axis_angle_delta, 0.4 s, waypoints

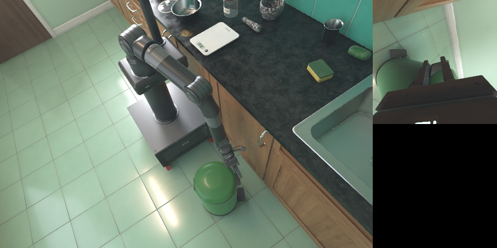R 704 128 366, 76 -5 -65, 65 -9 76, 30. Camera 1086 -159 1722, -53 14 -83, 51 84 -19

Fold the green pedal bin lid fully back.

position: -0.5 -1.1 4.4; rotation: 0.62 -0.26 -0.74 14.9; gripper: 2.6
